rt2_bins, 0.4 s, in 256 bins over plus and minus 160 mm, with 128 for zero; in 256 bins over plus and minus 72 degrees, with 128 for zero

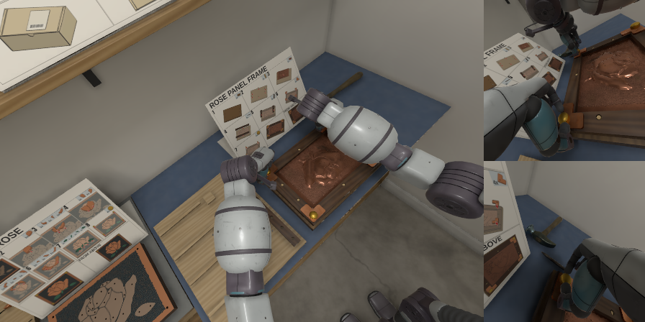R 749 -190 846, 0 -5 -100, 9 -99 5, 10, tips 22 37 133, 26 79 134, 9 56 78. L 714 137 846, 3 -4 -100, -59 80 -5, 14, tips 24 -34 134, 26 -83 136, 8 -54 93. Base. Camera 341 328 1607, 52 -16 -84, -52 -84 -16

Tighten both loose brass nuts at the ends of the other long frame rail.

0 130 127 127 129 128 215 224 128 125 128 128 129 128 128 128 128 128 128 128 128 128 128 224 128 128 128 128 128 128 128 128 128 128 128 128
